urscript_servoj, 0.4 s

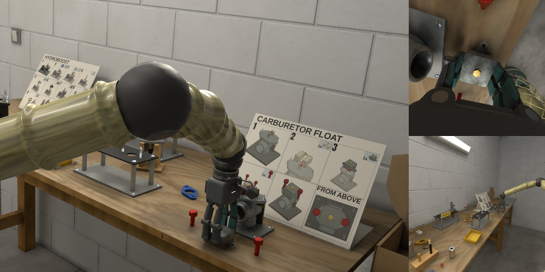R joints 123 37 44 94 -63 -65 -68, 805 -247 33, 1 0 -100, -95 -32 -1, 57. Torso joints 563. Base. Camera 111 -1135 595, 55 79 -27, 83 -55 9
servoj([2.1528, 0.6425, 0.7612, 1.6444, -1.1044, -1.1430, -1.1817])
rq_move(124)
set_torso([0.563])
set_base([0.000, 0.000, 0.0000])

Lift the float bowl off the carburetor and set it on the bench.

servoj([2.1474, 0.6407, 0.7578, 1.6443, -1.1071, -1.1345, -1.1805])
rq_move(143)
